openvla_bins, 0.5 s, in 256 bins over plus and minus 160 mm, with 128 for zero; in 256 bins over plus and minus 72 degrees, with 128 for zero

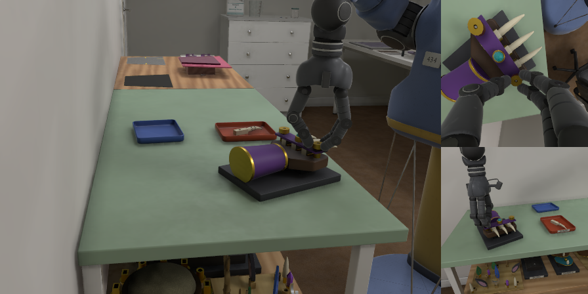R 206 -17 948, -3 94 34, 99 7 -11, 13, tips 0 -18 176, 15 18 178, -15 17 178. Camera 1225, 3 -94 -34

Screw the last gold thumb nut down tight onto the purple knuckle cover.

130 128 130 125 217 161 1 128 128 128 128 128 128 128 128 128
